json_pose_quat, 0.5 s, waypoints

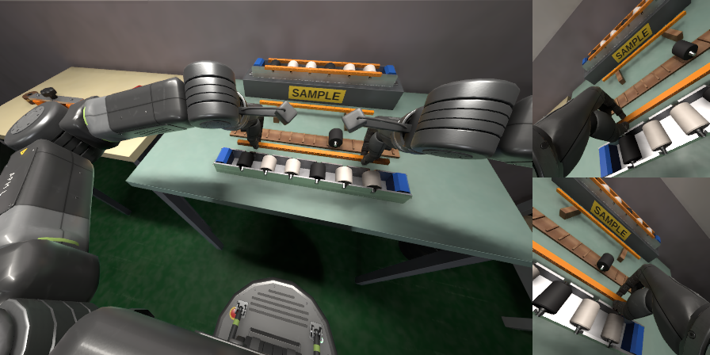R 487 -130 64, 7 0 -100, 100 1 7, 0, tips 15 35 124, 16 55 126, 7 45 62, -10 43 56, -22 42 51. L 484 136 65, 7 0 -100, -100 0 -7, 0, tips 15 -37 124, 16 -57 125, 6 -45 63, -10 -43 56, -22 -41 51. Base. Camera 162 19 388, 55 17 -82, 23 -97 -4
{"right": {"position": [0.487, -0.130, 0.064], "rotation": [0.025, 0.703, 0.710, 0.024], "gripper": 0.000, "thumb": [0.015, 0.035, 0.124], "index": [0.016, 0.055, 0.126], "middle": [0.007, 0.045, 0.062], "ring": [-0.010, 0.043, 0.056], "little": [-0.022, 0.042, 0.051]}, "left": {"position": [0.484, 0.136, 0.065], "rotation": [0.024, -0.706, 0.708, -0.024], "gripper": 0.000, "thumb": [0.015, -0.037, 0.124], "index": [0.016, -0.057, 0.125], "middle": [0.006, -0.045, 0.063], "ring": [-0.010, -0.043, 0.056], "little": [-0.022, -0.041, 0.051]}, "base": [0.000, 0.000, 0.000]}

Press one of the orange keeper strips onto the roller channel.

{"right": {"position": [0.475, -0.130, 0.059], "rotation": [0.025, 0.706, 0.708, 0.024], "thumb": [0.019, 0.065, 0.111], "index": [0.022, 0.025, 0.110], "little": [-0.021, 0.041, 0.052]}, "left": {"position": [0.472, 0.135, 0.061], "rotation": [0.023, -0.706, 0.708, -0.023], "thumb": [0.020, -0.064, 0.112], "index": [0.022, -0.029, 0.112], "ring": [-0.011, -0.044, 0.055]}}
